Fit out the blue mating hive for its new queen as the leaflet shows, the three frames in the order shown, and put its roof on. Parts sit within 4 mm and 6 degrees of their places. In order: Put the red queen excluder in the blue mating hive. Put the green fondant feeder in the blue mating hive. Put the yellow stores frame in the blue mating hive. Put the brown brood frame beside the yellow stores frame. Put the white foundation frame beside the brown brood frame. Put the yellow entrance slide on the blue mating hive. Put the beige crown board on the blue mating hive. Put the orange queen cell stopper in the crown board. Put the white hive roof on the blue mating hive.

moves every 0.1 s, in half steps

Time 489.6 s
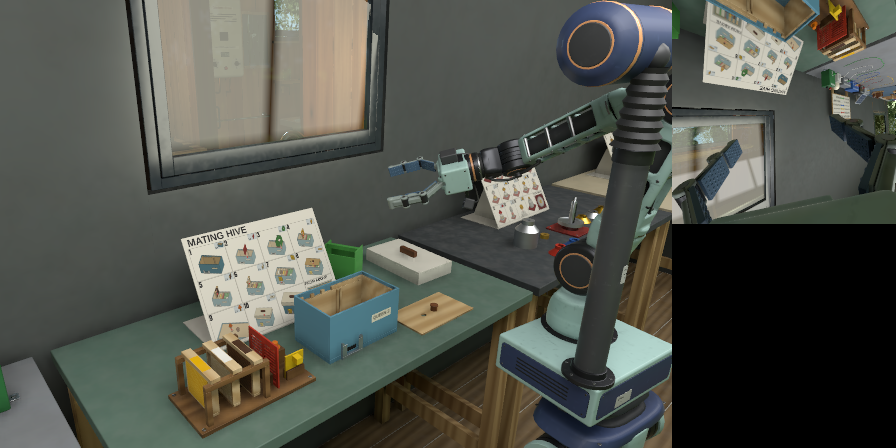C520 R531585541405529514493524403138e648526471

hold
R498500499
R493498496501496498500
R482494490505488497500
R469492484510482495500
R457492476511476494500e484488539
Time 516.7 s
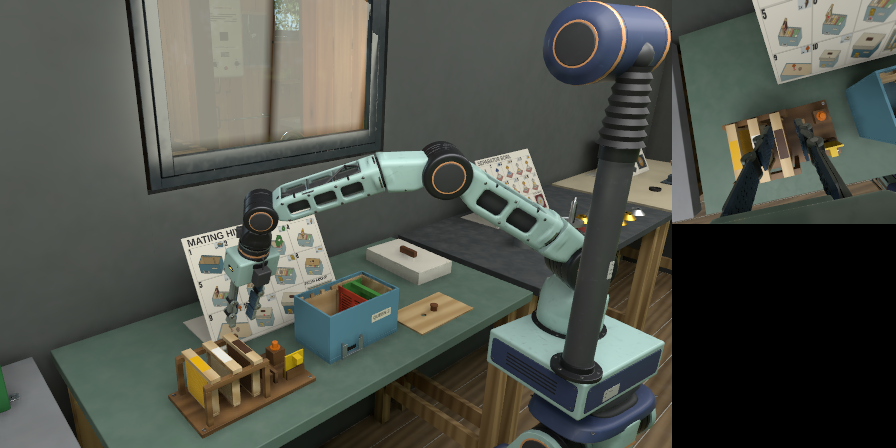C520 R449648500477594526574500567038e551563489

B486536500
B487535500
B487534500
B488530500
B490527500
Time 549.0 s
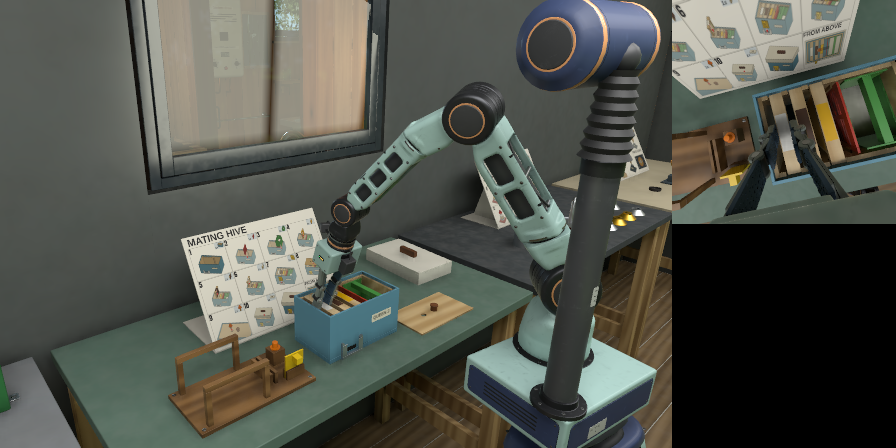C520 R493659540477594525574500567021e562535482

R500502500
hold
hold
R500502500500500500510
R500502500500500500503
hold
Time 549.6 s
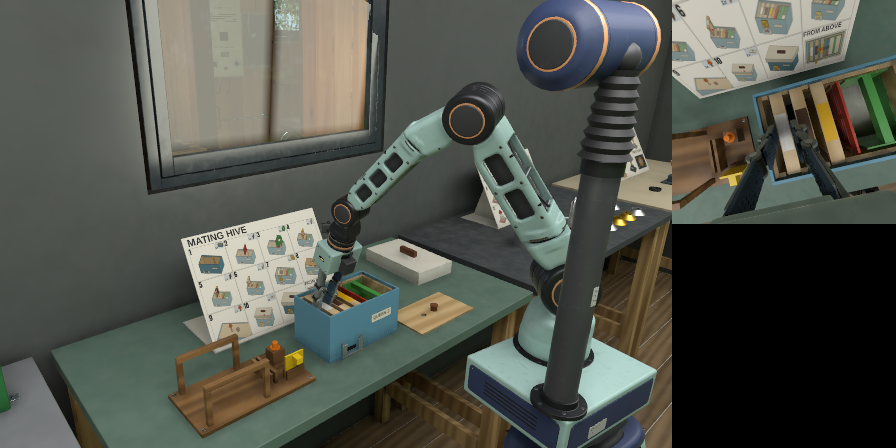C520 R493659540477594525574500567024e561535482

hold
hold
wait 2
R503488497
R507474492500500500512
R506464484
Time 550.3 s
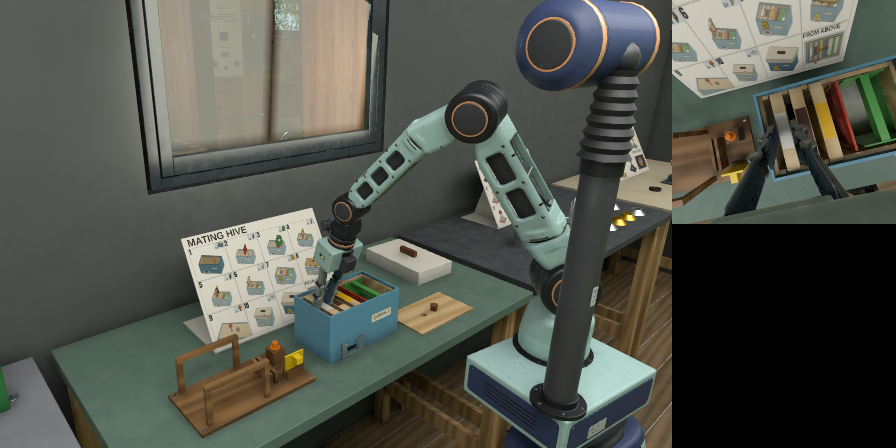C520 R493656539477594525574500567026e563534481

R501462472
R488470450
R477480426
R467494413500500497500
R464508410498500496500
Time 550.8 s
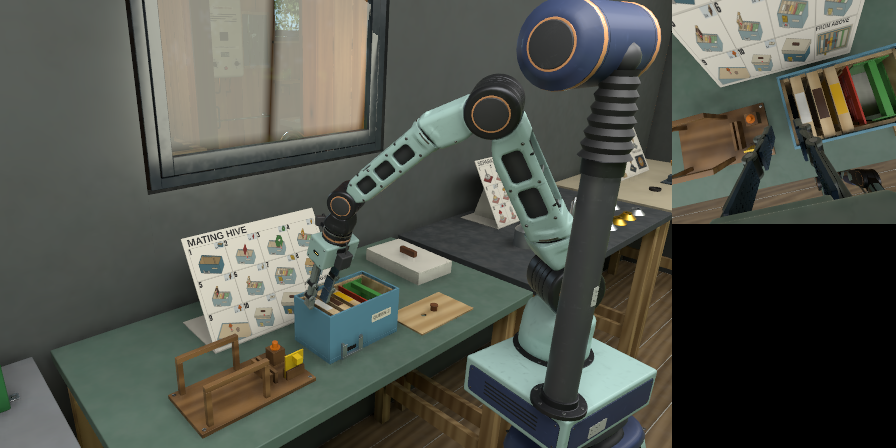C520 R490649523477594525574500567035e567531473

R464524413497500497500
R468538419
R474544432
R478544449498500499500
R488536471
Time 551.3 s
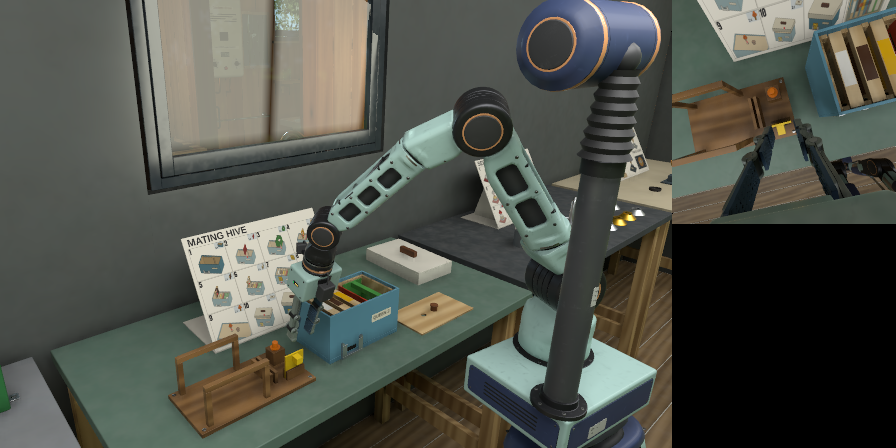C520 R482658505479595524574499567035e559537463

R495524488
R500512497
R501504498
hold
hold
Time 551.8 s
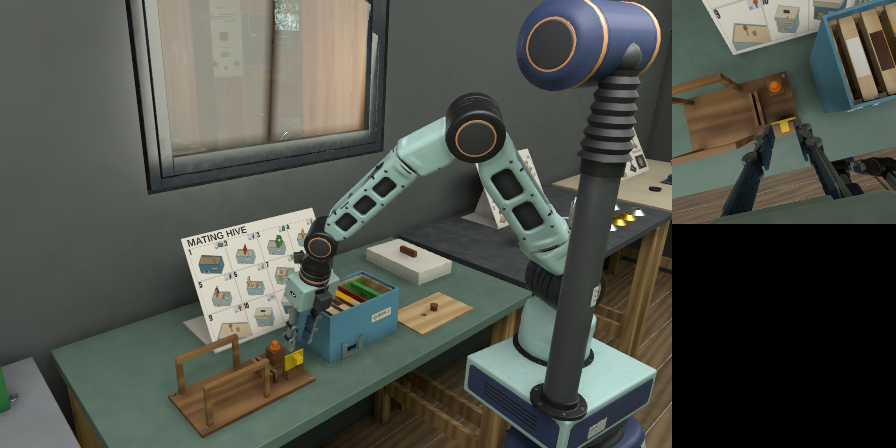C520 R481662502479595524574500567035e558538463

hold
R500514500502498504500
R500530497505498507500
R501542496505500504500
R501548498503500503500
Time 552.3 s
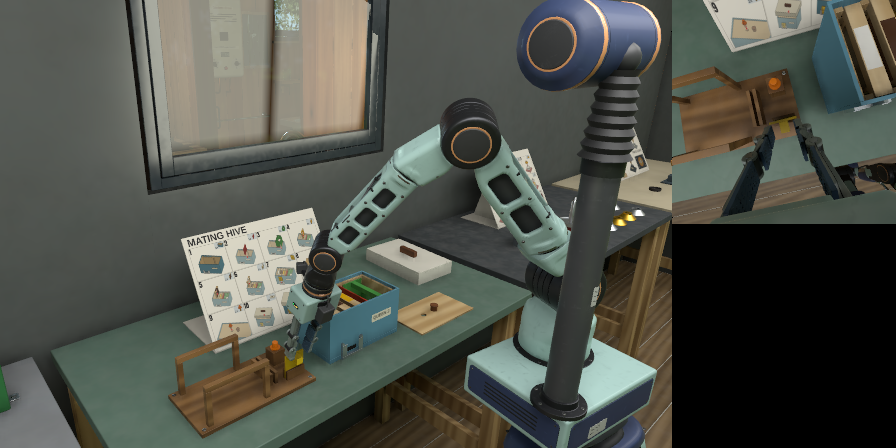C520 R481669501476594526574500567035e555540461

R500542500
R500528500
R501514498
hold
hold
R500500500500500500472
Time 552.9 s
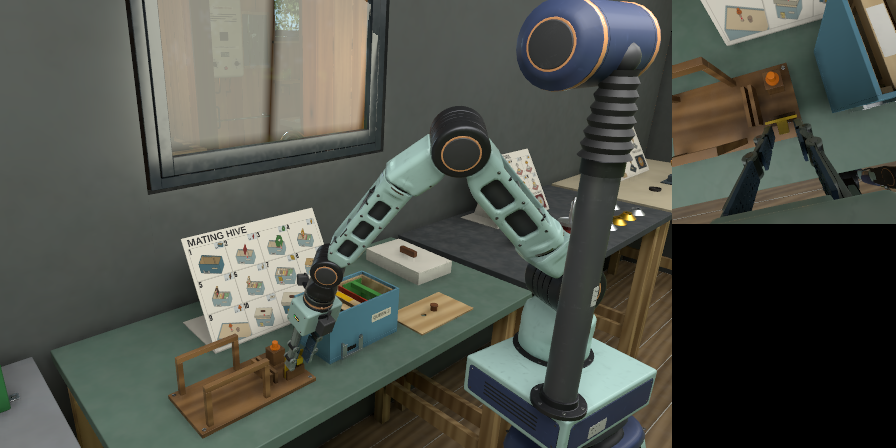C520 R481675501476593526574501567035e551544460

hold
hold
hold
hold
hold
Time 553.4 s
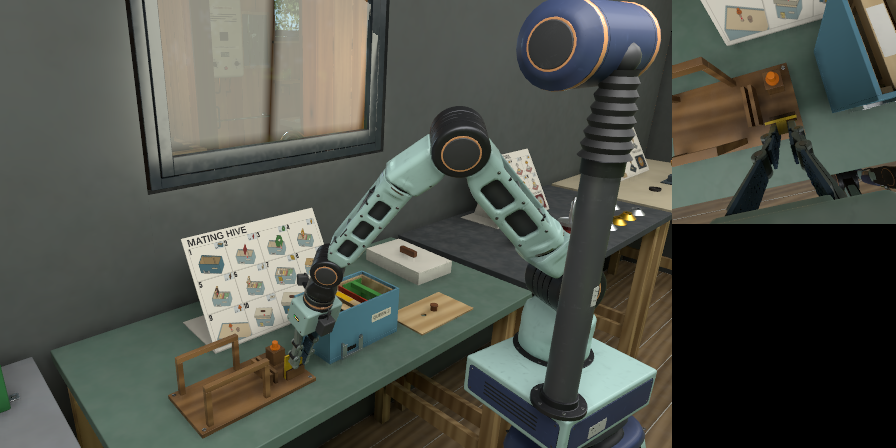C520 R481675501476593526574501567015e551544460

hold
hold
R500490500
R502478501
R502466501
R506458502
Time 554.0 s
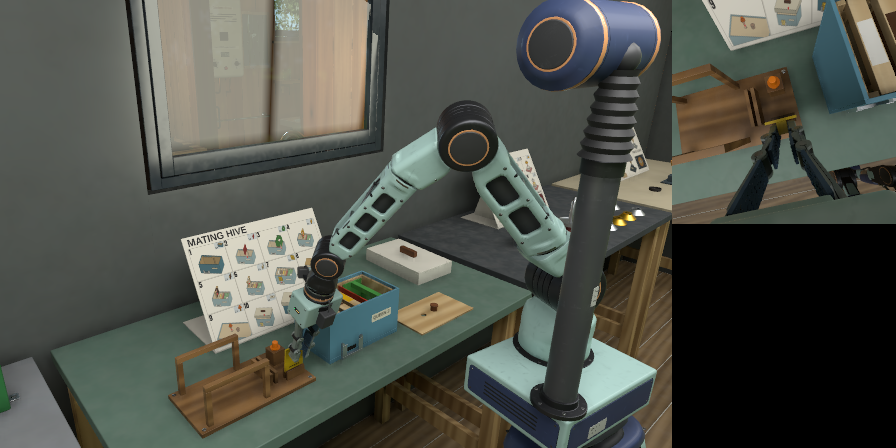C520 R482669501475593526574501567015e554541460

R527456508
R551458515
R574464519
R587470522
R588478529
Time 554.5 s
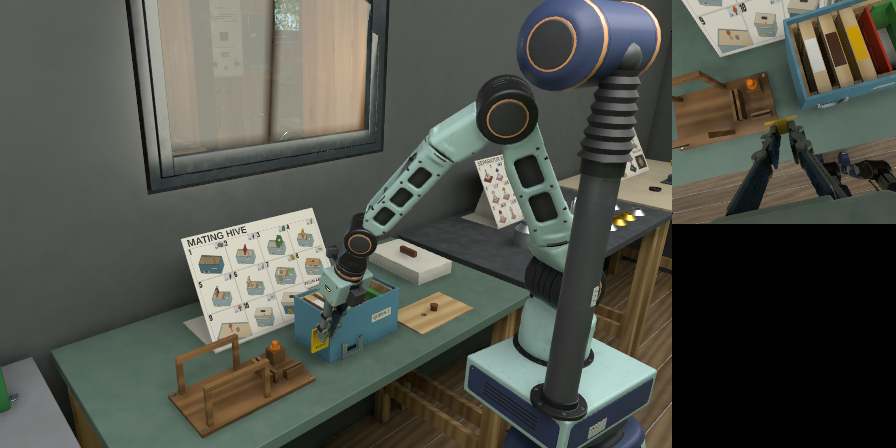C520 R499659506475593526574501568015e569531464

R586486538
R573494556
R559500570
R540510570
R527518558
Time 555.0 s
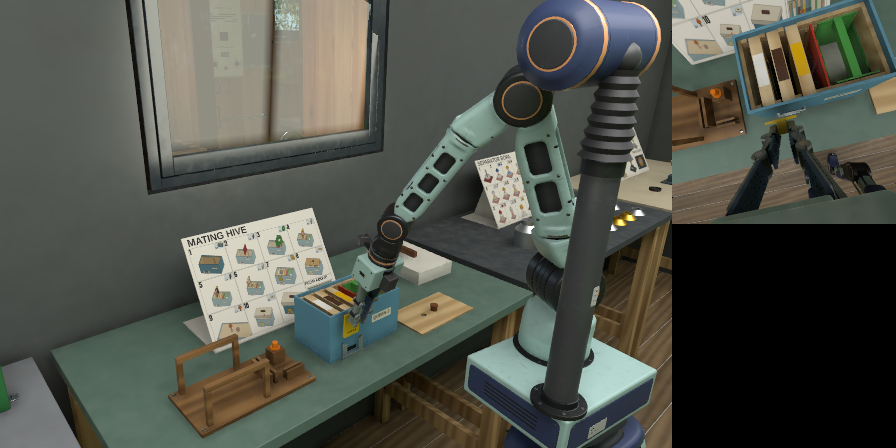C520 R515659522475593526574501567015e579526473

R512520537
R505518518
R503510505
R502504501
hold
hold
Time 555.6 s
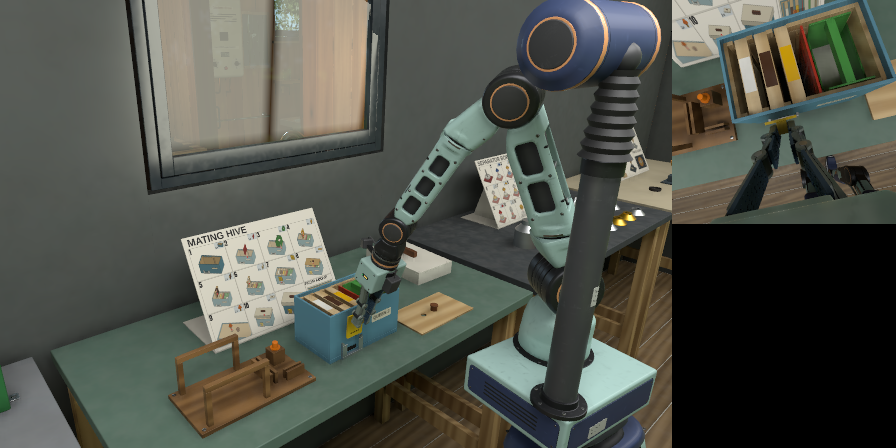C520 R517663526476593526574500567015e576527477

hold
R495506503
R491514508501502498500
R492518509
R496516505
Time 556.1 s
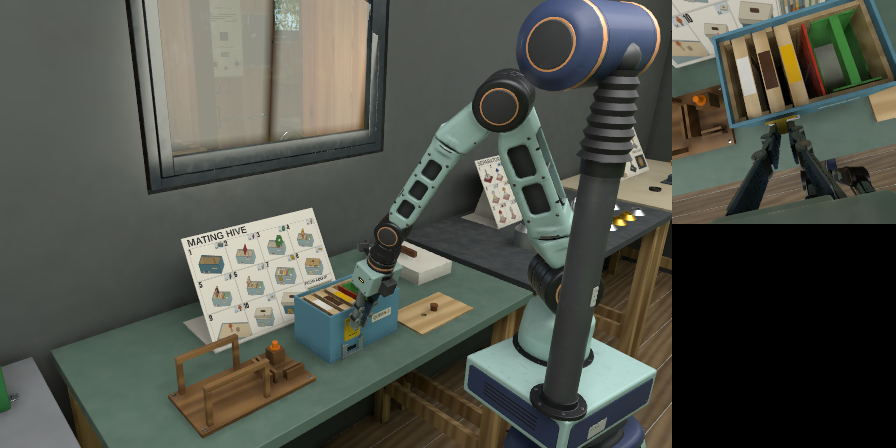C520 R515666527477594527574499567015e573529477

R499516502
R499516502
R497518503498500499500
R497520503495500496500
R497526503495500496500
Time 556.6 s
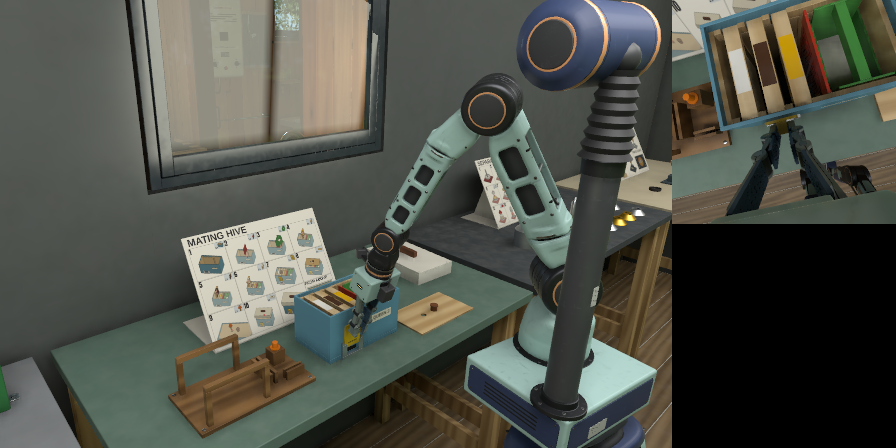C520 R515671528479595524574499567015e569531480

R499530502
R500524503
R499516502498500499500
R499508502
hold
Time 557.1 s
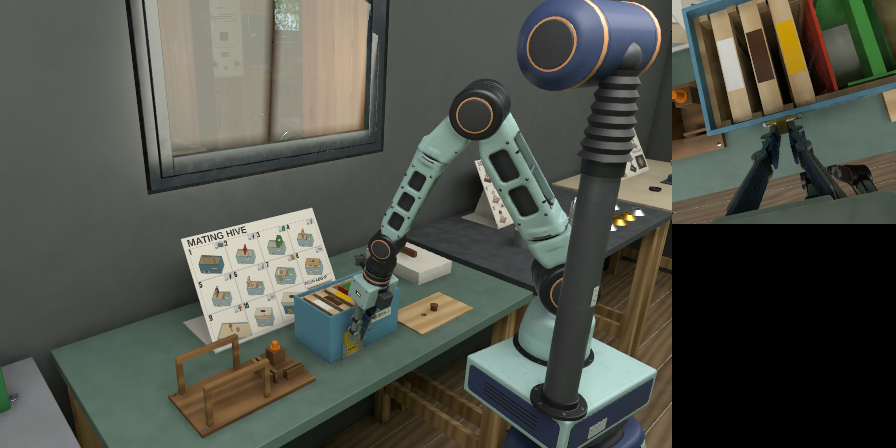C520 R515675528480595523574499567015e564534483

hold
R500502500500500500513
hold
hold
hold
hold
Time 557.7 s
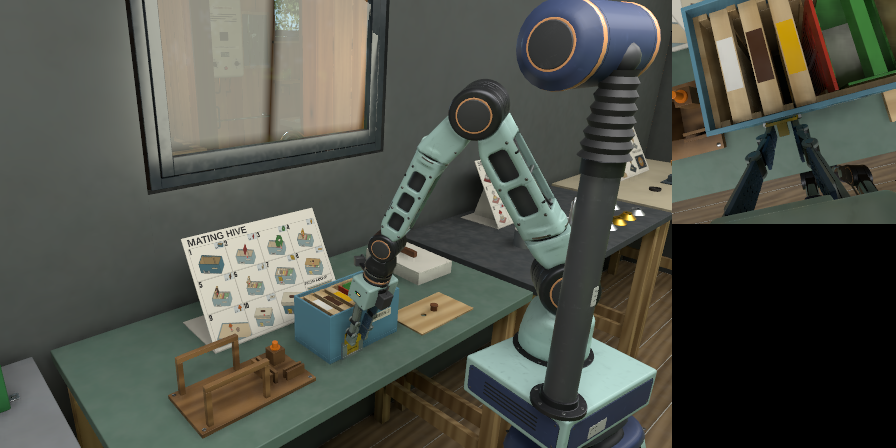C520 R515675528480595523574499567028e564534484

hold
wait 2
R503486497
R507472492500500500518
R511466491
R517466499
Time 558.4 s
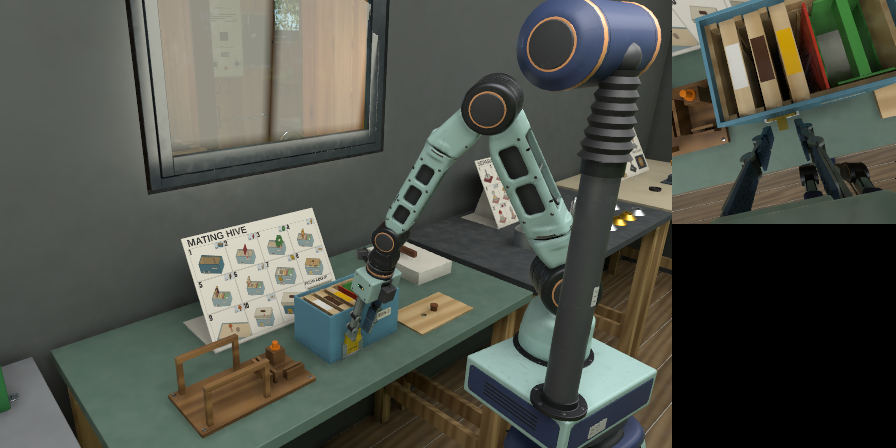C520 R516670527480595523574500567045e569531481

R535472515
R555478532
R571484546
R579486556
R582488561500502500500
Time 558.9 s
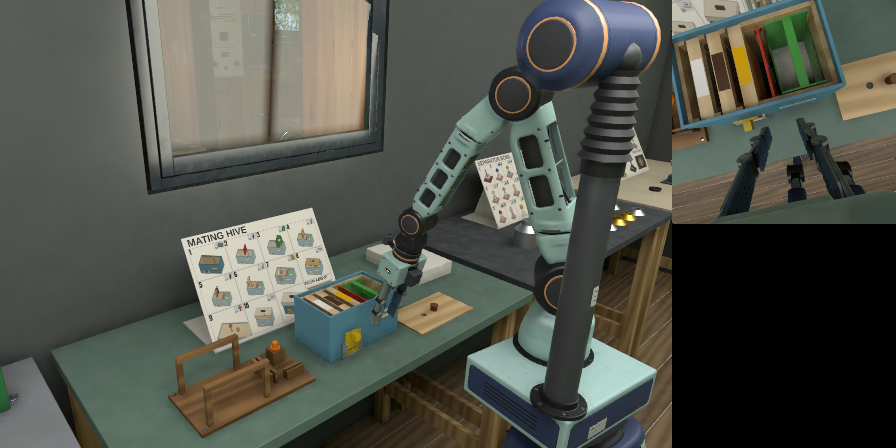C520 R534664538479595523574500567046e582526486

R582492564
R578496566
R574498570500500500500
R571502577
R562508584500502500500e516510549
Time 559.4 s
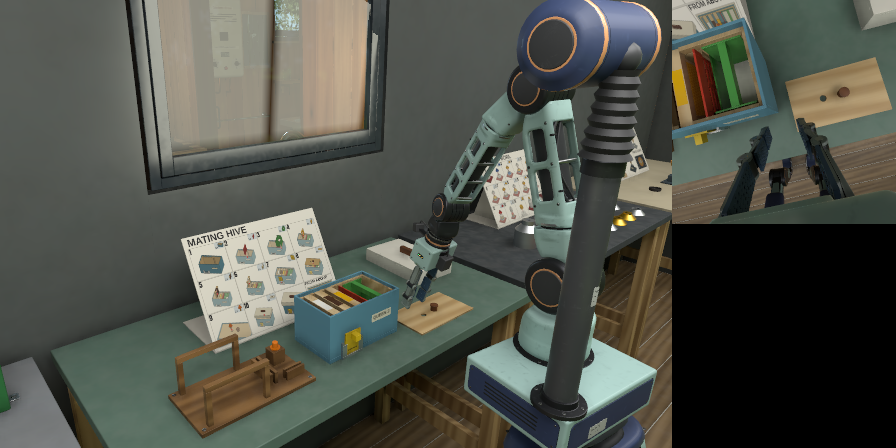C520 R554663558479595523575500567046e594525496

R555514586e510516556
R553516589e513520562
R554518590e517522565
R553520586e519524564
R546524572e519526557
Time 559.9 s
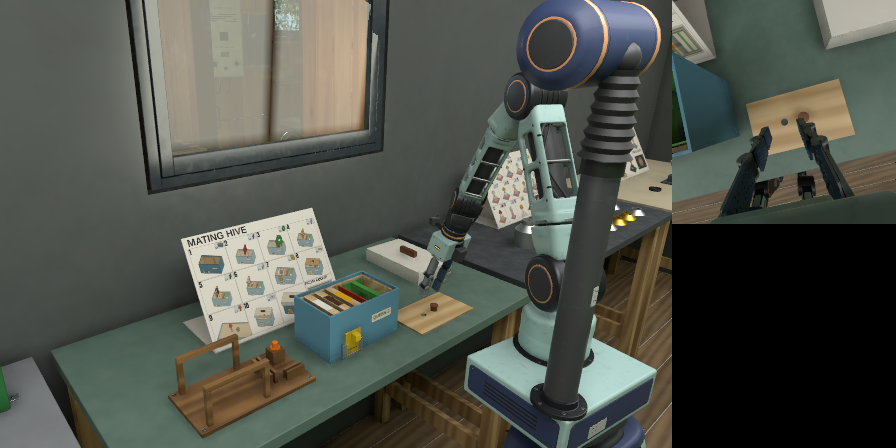C520 R568668581479595523575500566046e598531513

R538526557e519524548
R524524534e514518536
R511520515e507512522
R503512505e502506510
Re500502503
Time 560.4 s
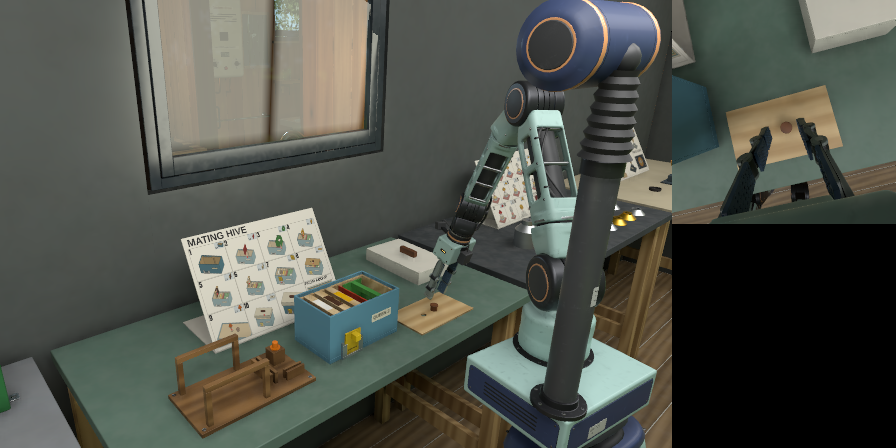C520 R572673588479595523575500566046e601536522

R500500500502500501500
hold
hold
hold
R499514502
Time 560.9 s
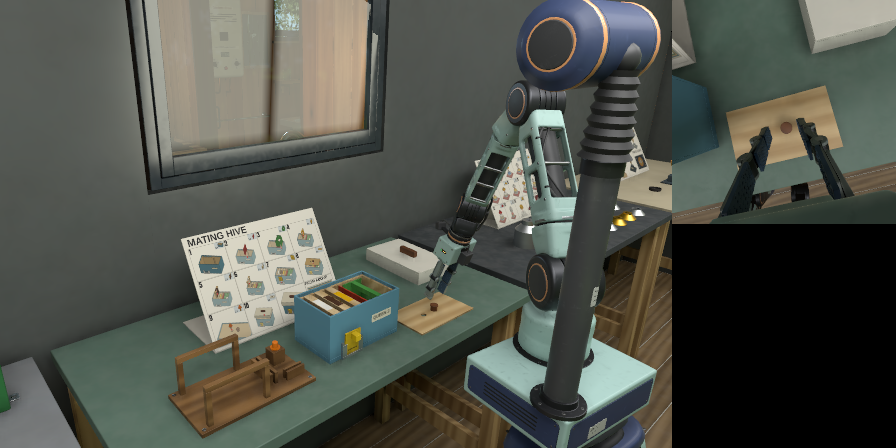C520 R572674588479595524575500566046e602536523

R499528504
R499542504
R500546503
R500540500
R500526500500500500500
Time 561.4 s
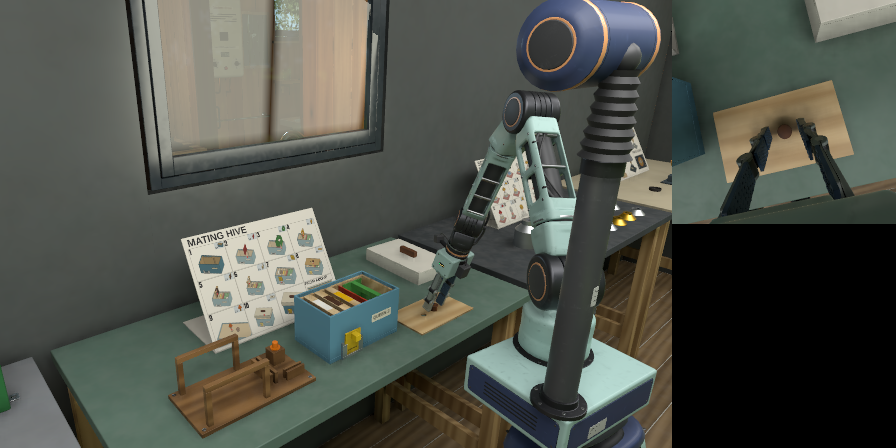C520 R572684589479595524575500566046e603542531

R500512500
R500504500
hold
R500500500500500500467
hold
hold
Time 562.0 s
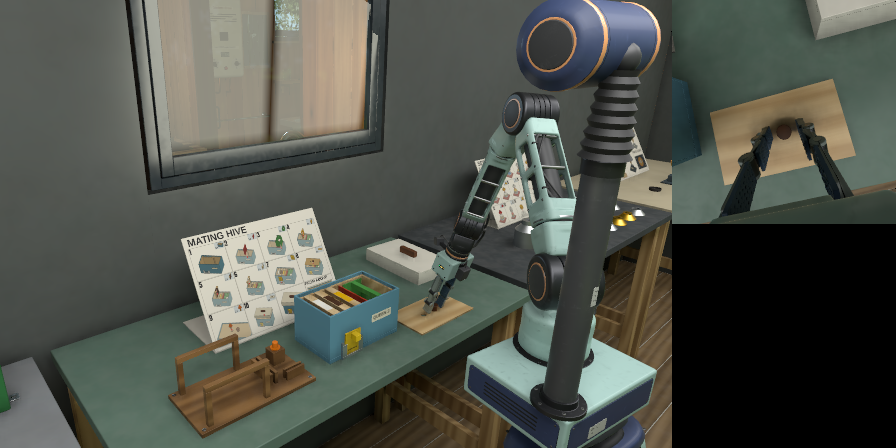C520 R572685589479595524575500566038e604543532

hold
hold
hold
hold
hold
R500488500
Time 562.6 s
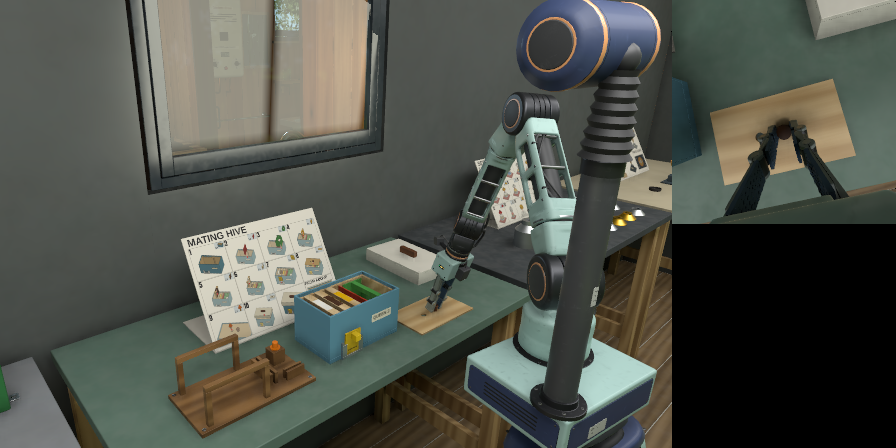C520 R572685589479595524575500566022e604543532

R500474500
R500450500
R499426502
R494406500498500499500
R490396499
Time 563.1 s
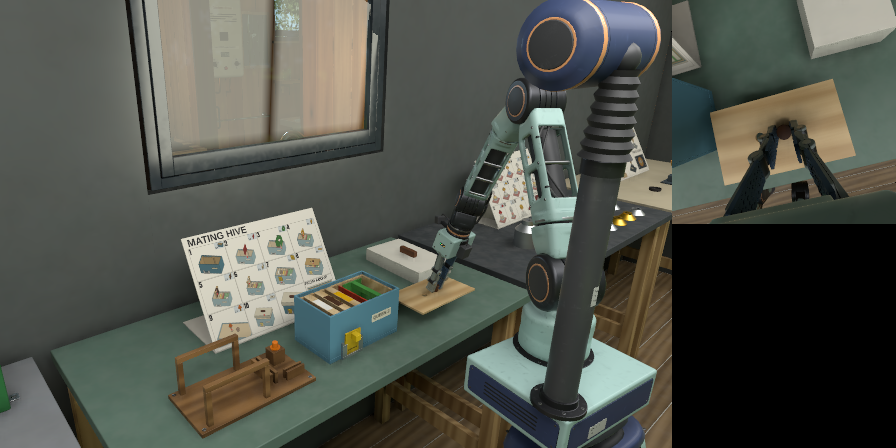C520 R571667589479595523575500566022e601534520

R481398497497500500500
R470404495
R454424483
R437444472498500499500
R422464461496498499500
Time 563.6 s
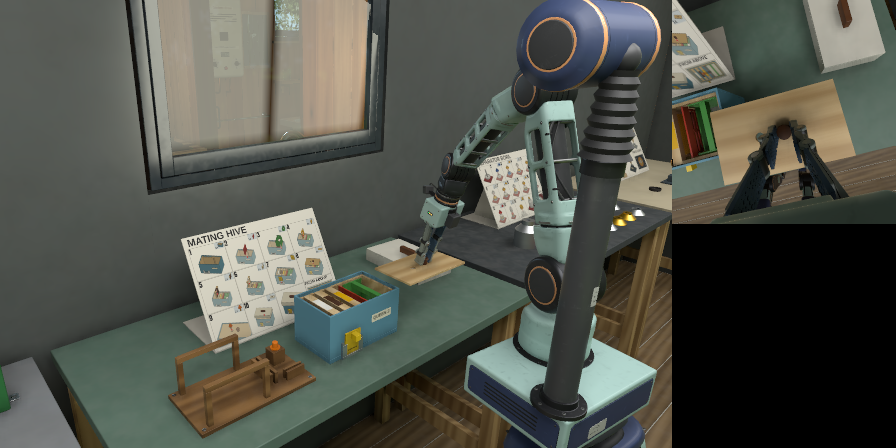C520 R559646584480595522575501566022e598527503

R410476454
R407488448
R407492445497500500500
R406496447
R406500447497498500500
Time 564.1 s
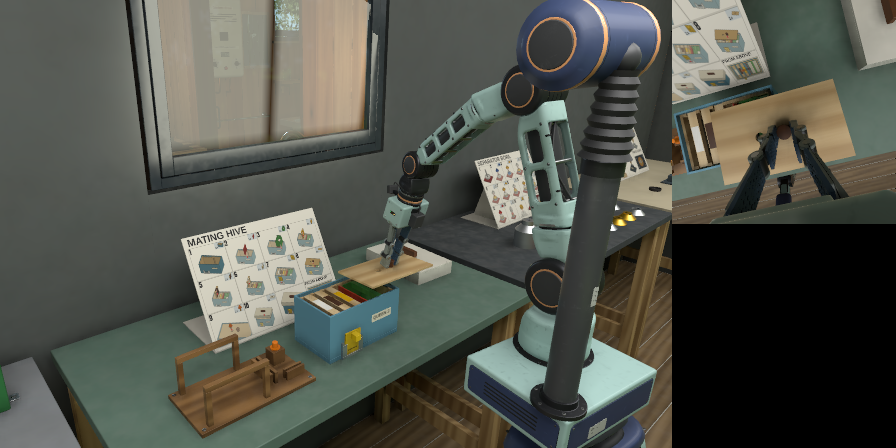C520 R534643569480596519575502566022e592526498

R407504445
R408504447499500502500
R417510452
R431514461
R454516473499498502500
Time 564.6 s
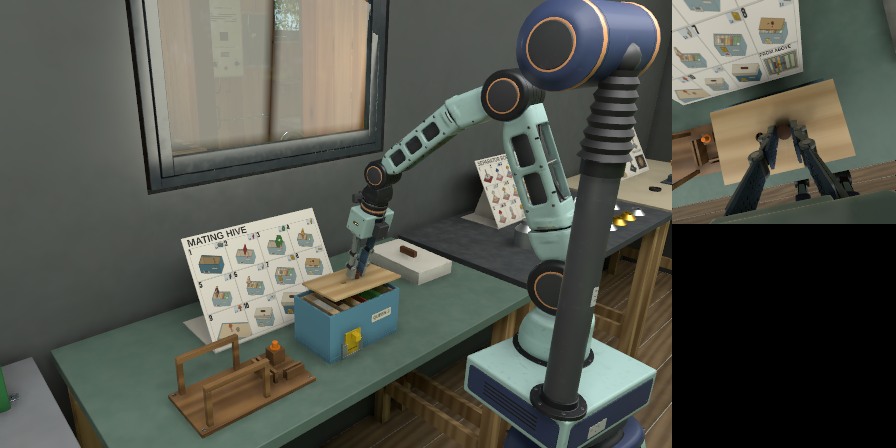C520 R512646556480596518575503566022e582528497

R476514487
R491508495
hold
hold
hold
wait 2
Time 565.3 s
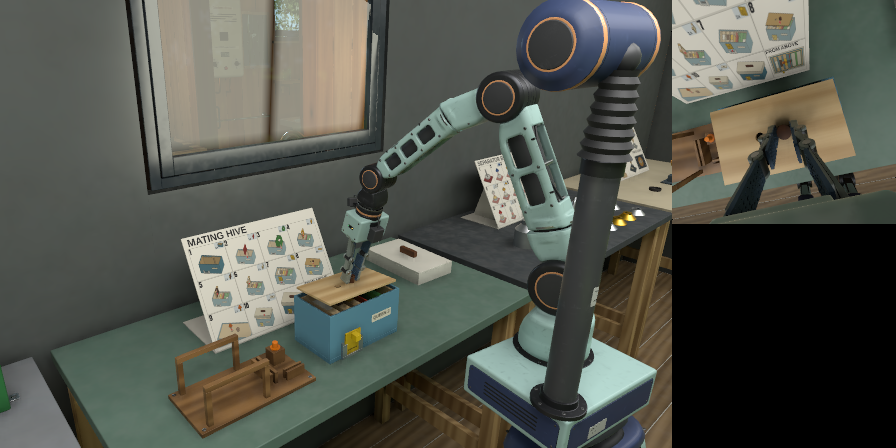C520 R510647555480596518574503567022e580529498

R502510501e491502498
R503520503
R503520503500502500500
R502512501
R500506503
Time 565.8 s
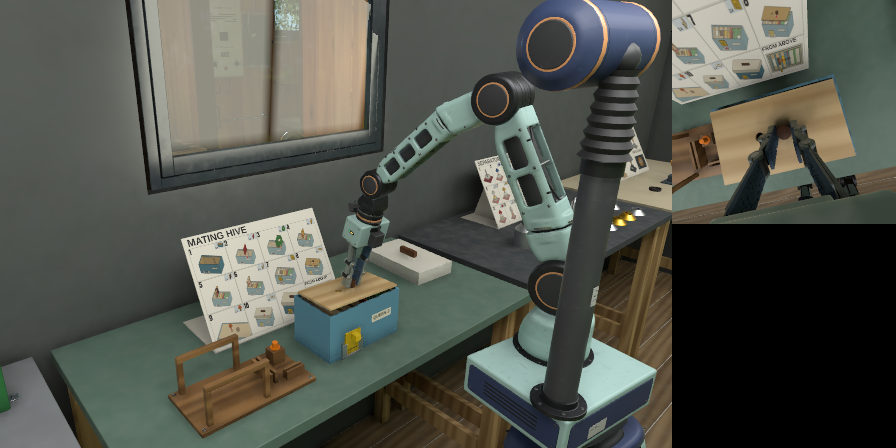C520 R511651556480596518575503566022e578530498

R499504507
R500508506504500501500
R500510500506500502500
R501510498507500501500
R501508498506500500500
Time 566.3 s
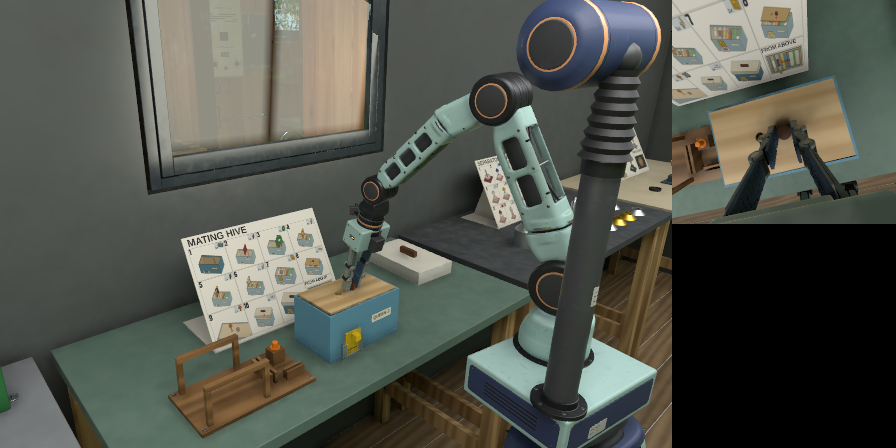C520 R511653556479595521575502567022e577531498

R501506498504500501500
R501506498
hold
hold
hold
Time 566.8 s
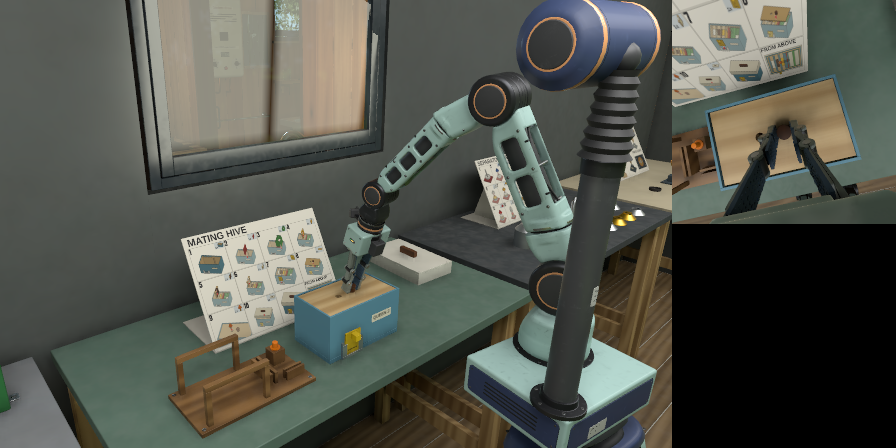C520 R511655556478595523575501567022e576531497

R500500500500500500514
hold
hold
hold
hold
hold
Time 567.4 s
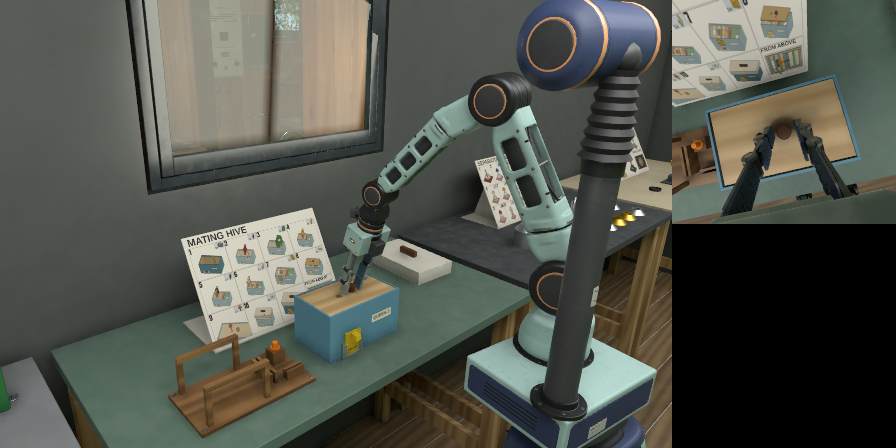C520 R511655556478595523575501567036e576531497

R504486495
R505474491
R502466486500500500497
R490466481
R468470464
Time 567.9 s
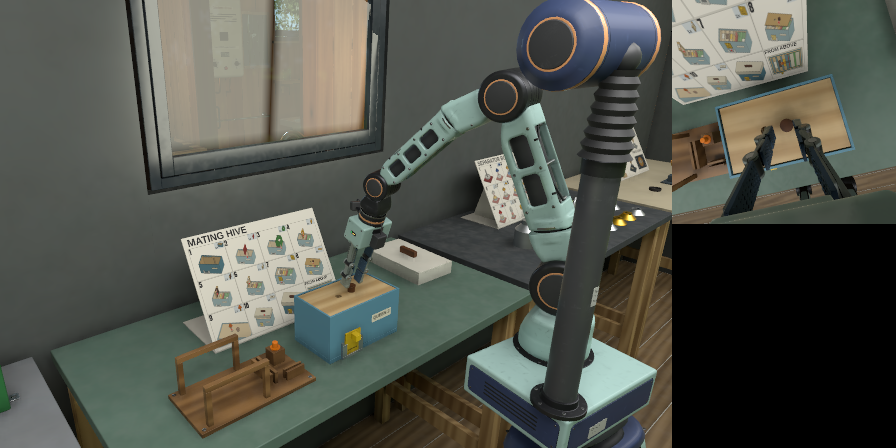C520 R511648553478595523575501567033e580528493

R444476449
R428486440501500498500
R421494439
R418504439500498500500
R420516443502498501500
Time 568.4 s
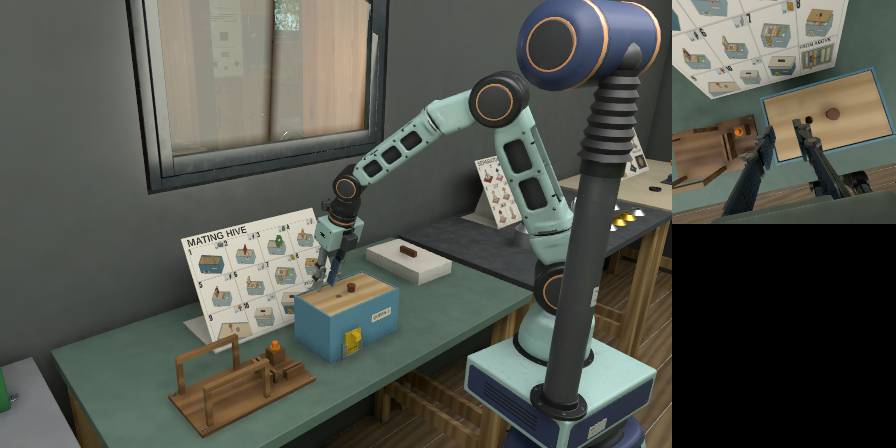C520 R492645538479595524574500567033e572530488

R421528444
R423536446
R424546450
R430554455500498503500
R444554464
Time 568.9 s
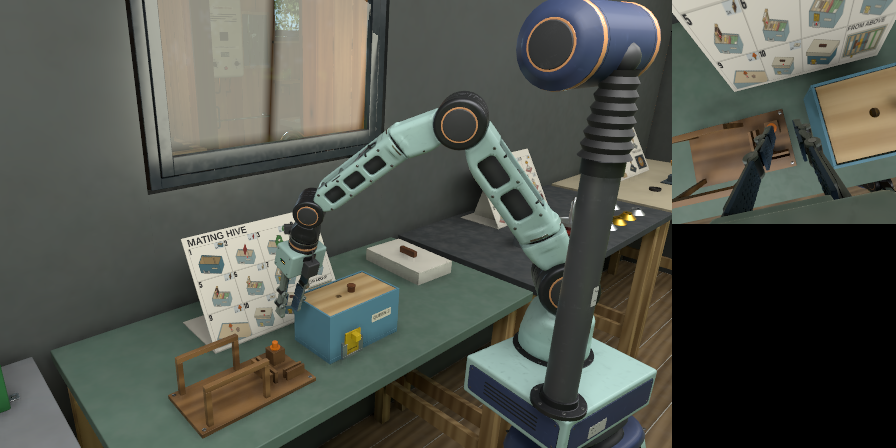C520 R471656523479595524574499567033e555540484

R458550472
R476538485
R488526492
R498512499
hold
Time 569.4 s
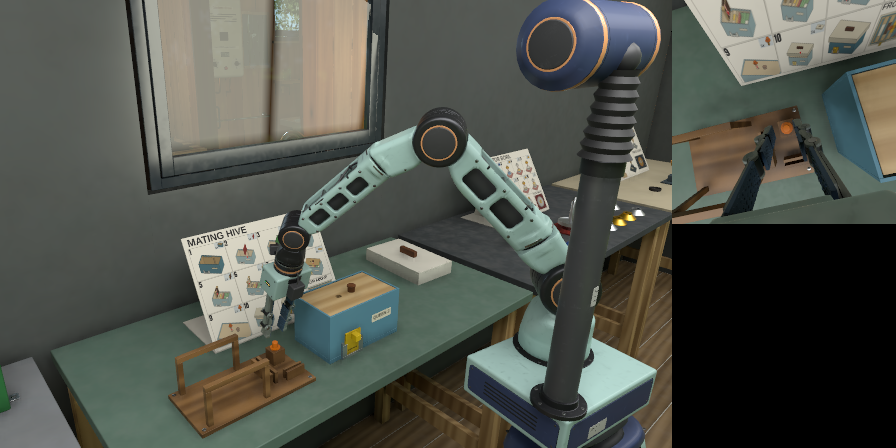C520 R465665519478594524574500568033e548546483

hold
R500500500
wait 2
R500510500
R500524503
R500536503
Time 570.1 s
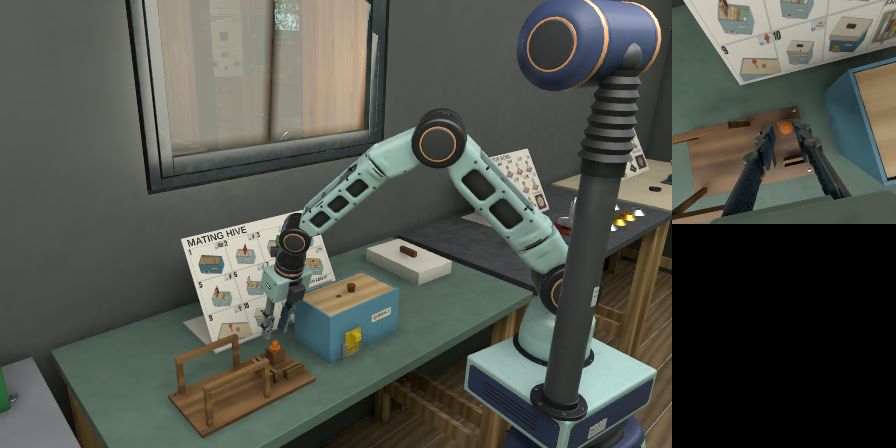C520 R465667519477594524574500568033e547547483

R500540503
R500532500
R500524500
hold
hold
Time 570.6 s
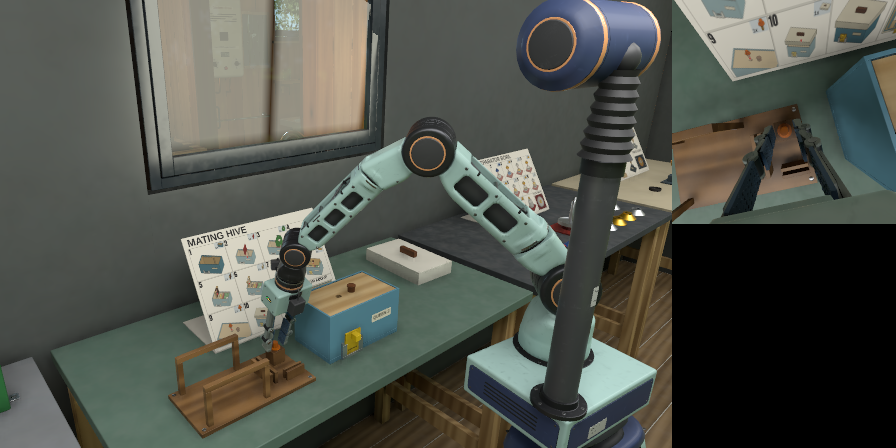C520 R465675519478594524574500568033e543550483

hold
R501500498501500498473
hold
hold
hold
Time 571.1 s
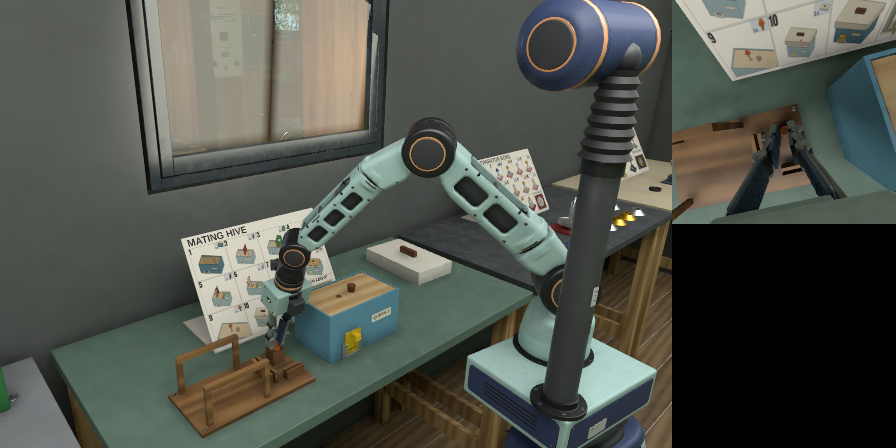C520 R465675519478594525574499568013e543551483

hold
hold
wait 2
R500490500
R500474500
R502454501
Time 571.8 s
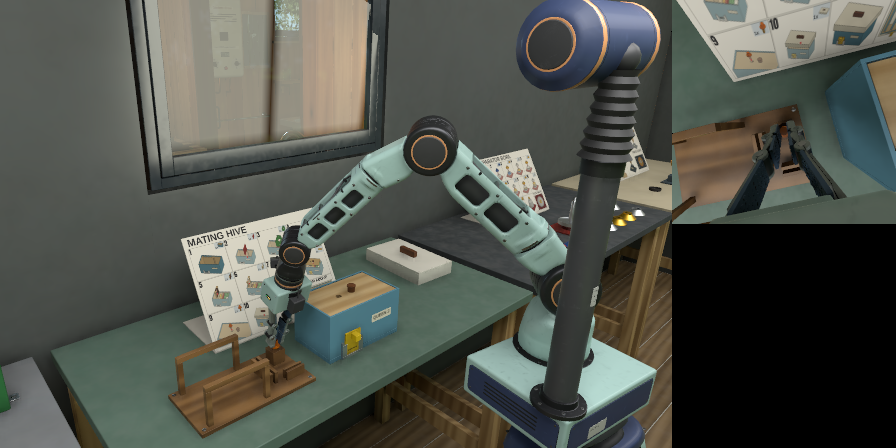C520 R465672519478594525574499568012e545549482

R506438505
R521424516
R536414526
R548412536
R555418543498500499500
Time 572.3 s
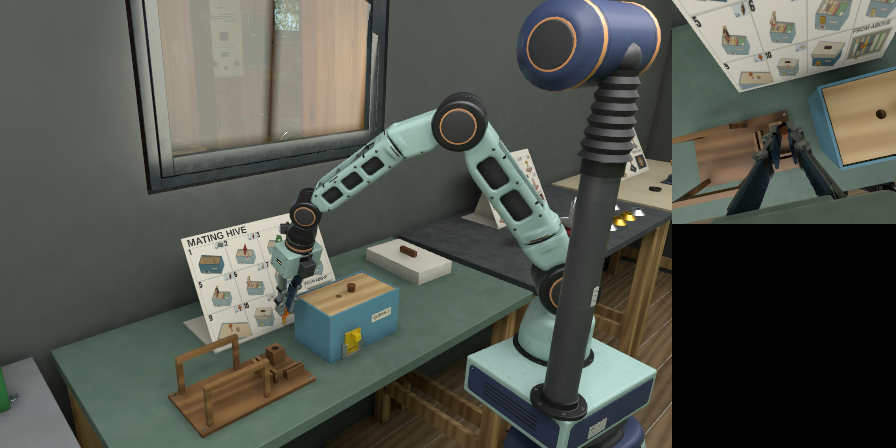C520 R472651524478594525574500568012e558538484

R566432552
R575448557
R582470561500502500500
R585488564
R576506559
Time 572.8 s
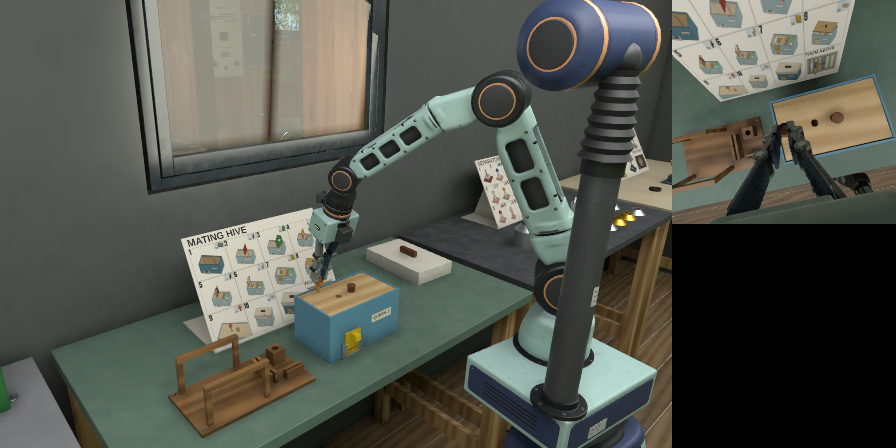C520 R493639540477594525574500567012e576529488

R564518551
R541522533
R521522516
R507514504
hold
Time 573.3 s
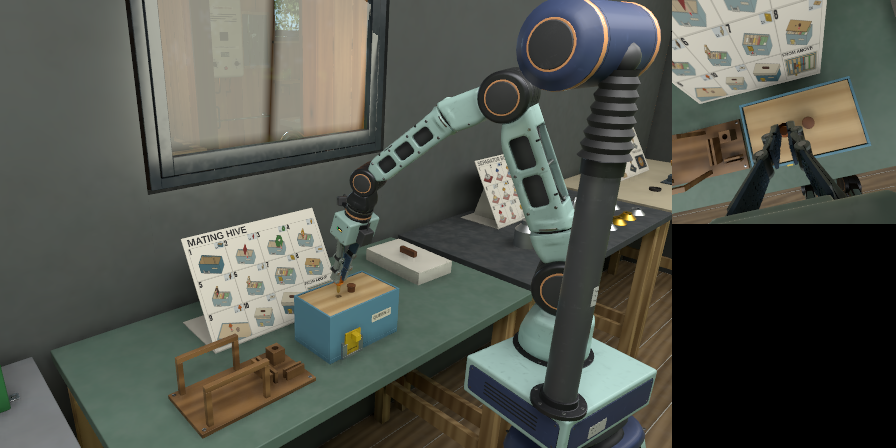C520 R503644548478594525574500567012e578528491

hold
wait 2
R500508503
R500518503501502498500
R502524501
R501522498
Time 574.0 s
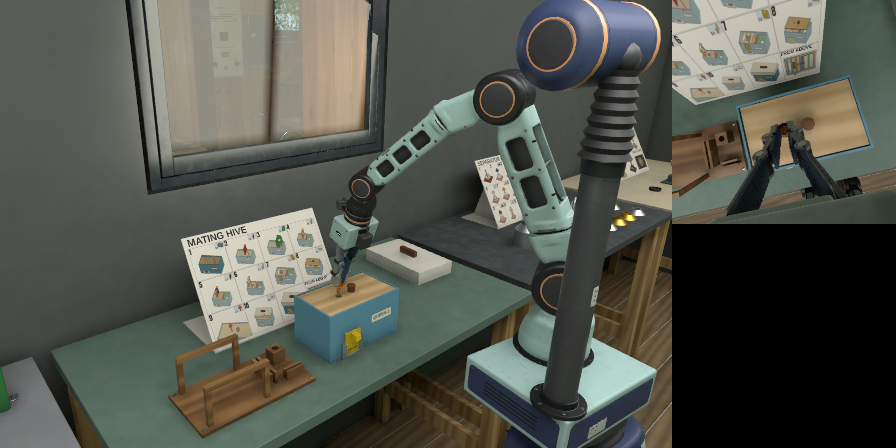C520 R503647549479594525574499567012e576529491

R501522498
R500522500
R500520500
R500516500
R500514500
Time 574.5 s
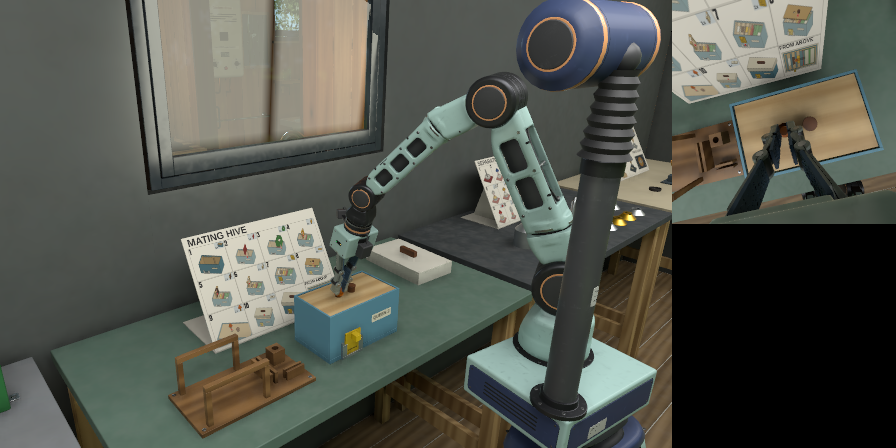C520 R503653548479594525575499567012e574531493

R500510500
hold
hold
R500500500500500500511
hold
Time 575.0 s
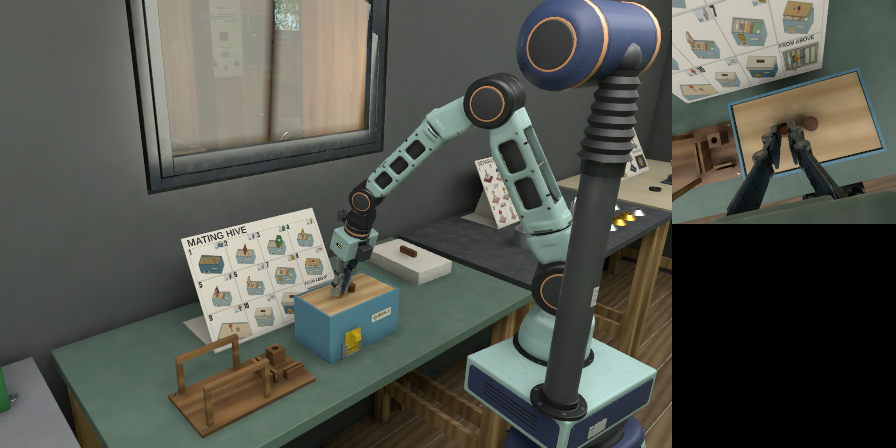C520 R503654548479594525575499567014e573531493

hold
hold
hold
hold
R501492498
R504480495498500499540
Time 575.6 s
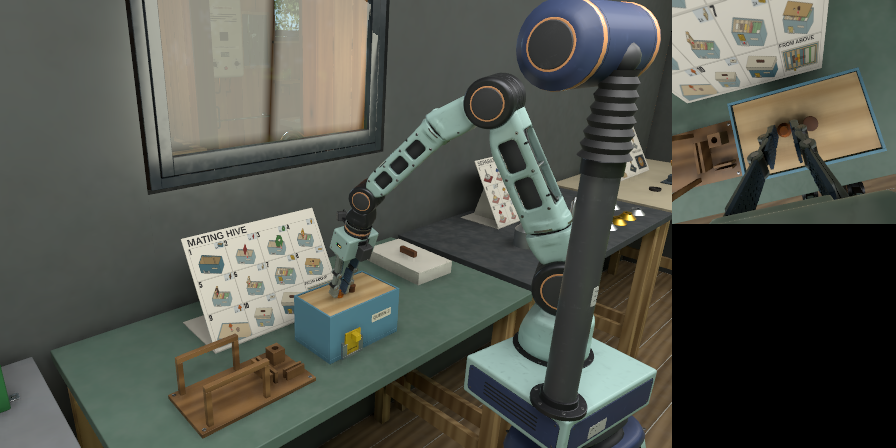C520 R503653548479594525575499567023e573531493

R508468494498502499540
R510462498500504500540
R512460508498508499540
R515464519498510499540
R513474519497508500534
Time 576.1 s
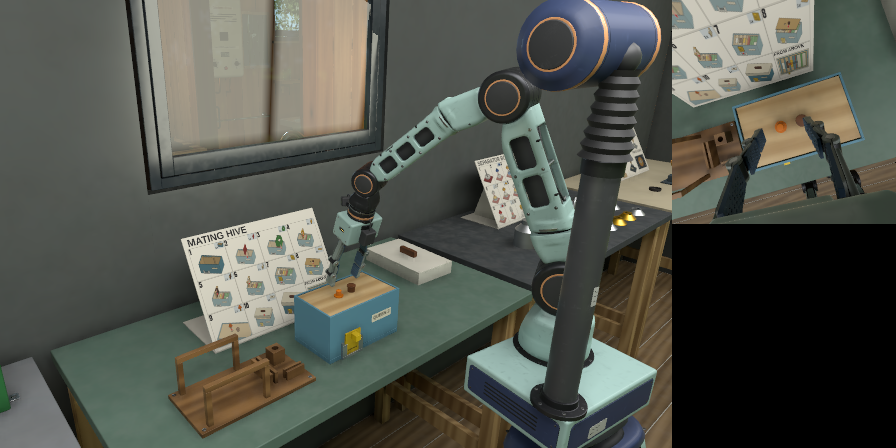C520 R506644550480595526578499563074e579528490

R508486512
R502494507500502500500
R500498503
hold
hold
B500499500
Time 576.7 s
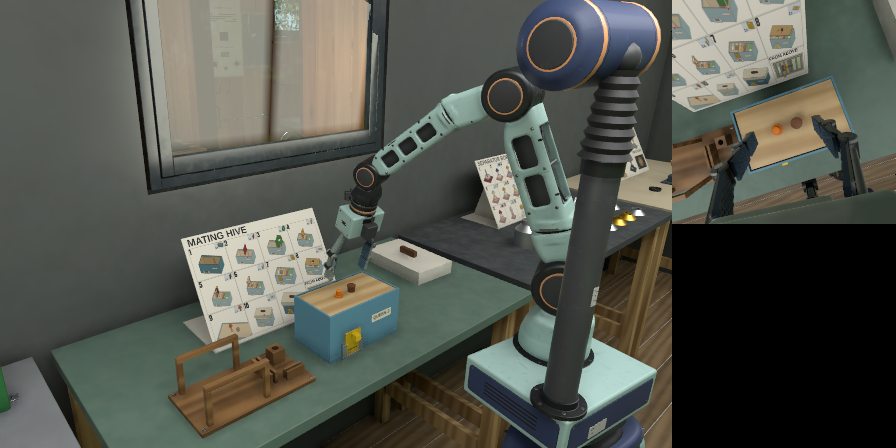C520 R507642551481595525579500561094e580528490

B503496500
B508489500
B514481500
B519475500
B523471501
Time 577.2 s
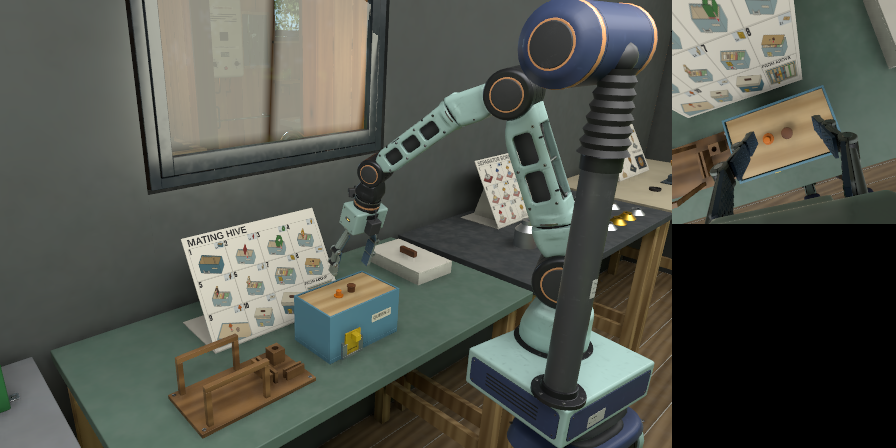C520 R510641560481595525579500561094e583528499

B524469501
B524468501
B522470500
B519474500
B515480500
